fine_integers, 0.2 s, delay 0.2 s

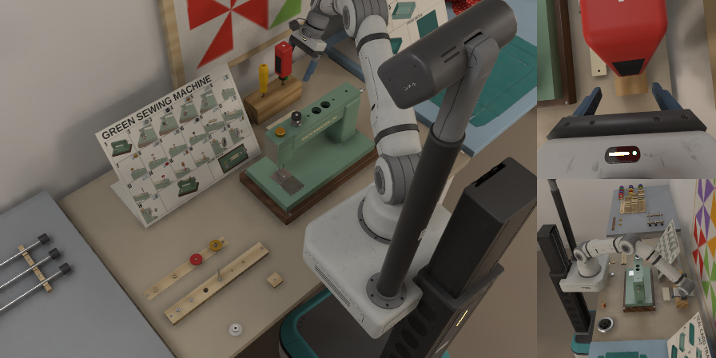R 672 -190 892, -5 48 -88, 100 5 -3, 92. Base. Camera -357 694 2079, 49 -37 -79, -60 -80 0
67154,-18950,89176,-18860,-19647,-4551,9162,0,0,0

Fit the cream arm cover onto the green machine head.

67314,-18936,88542,-18562,-19943,-4672,9162,17,0,-1
